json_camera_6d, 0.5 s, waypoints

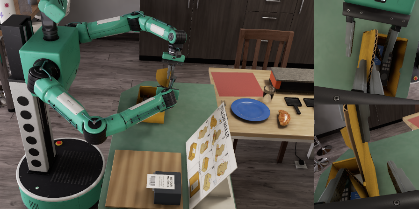R 52 -83 1872, 1 -27 96, 99 15 3, 70. L 65 -144 1849, -17 92 35, -98 -17 -4, 2. Base. Camera 1208, 4 -81 -58
{"right": {"position": [0.052, -0.083, 1.872], "rotation": [0.157, -0.951, -0.267, 0.988, 0.154, 0.031], "gripper": 0.070}, "left": {"position": [0.065, -0.144, 1.849], "rotation": [-0.025, 0.354, -0.935, -0.985, -0.170, -0.038], "gripper": 0.002}, "base": [0.000, 0.000, 0.000]}

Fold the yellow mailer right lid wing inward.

{"right": {"position": [0.054, -0.082, 1.873], "rotation": [0.158, -0.950, -0.268, 0.987, 0.155, 0.033], "gripper": 0.000}, "left": {"position": [0.067, -0.150, 1.845], "rotation": [-0.027, 0.355, -0.935, -0.986, -0.165, -0.035], "gripper": 0.069}, "base": [0.000, 0.000, 0.000]}
